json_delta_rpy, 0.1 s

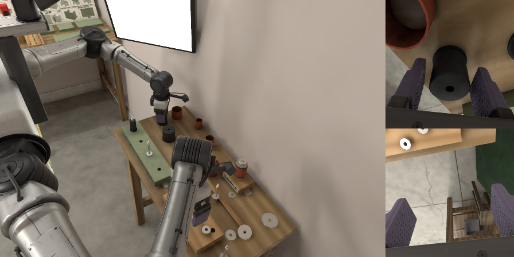R 350 -390 249, 0 0 -100, 0 -100 0, 94. L 555 157 43, 0 0 -100, -62 -79 0, 57. Base. Camera 131 -699 842, 42 61 -67, 85 -53 6

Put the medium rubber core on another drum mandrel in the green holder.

{"left": {"position": {"x": 0.0, "y": 0.0, "z": -0.6}}}
